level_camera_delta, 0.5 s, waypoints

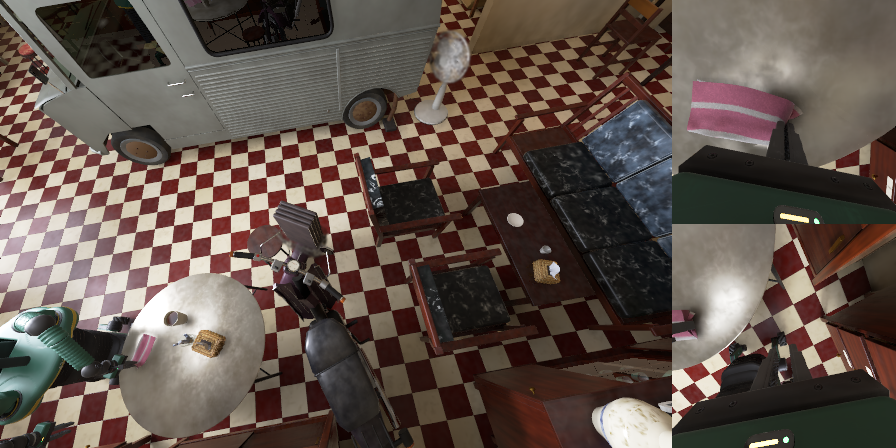R -1427 1439 -456, 0 100 0, -9 0 -100, 20. L -1318 1603 -195, -1 100 -2, -22 -2 -98, 3. Base. Camera 2235, -5 92 40, 100 6 0

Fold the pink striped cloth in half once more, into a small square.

R500500500 L513463568463504510502 B500500500
